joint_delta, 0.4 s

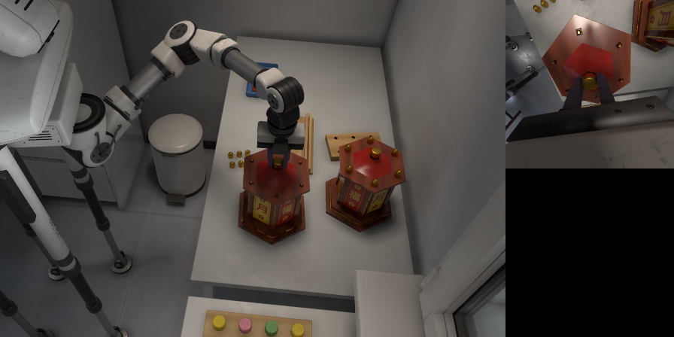R joints -44 113 78 97 66 97 39, 720 -80 234, 0 0 -100, 99 -12 1, 27. Torso joints 529. Base. Camera 564 -792 1102, 8 62 -78, 100 -9 3

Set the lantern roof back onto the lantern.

R503497506502502499498517
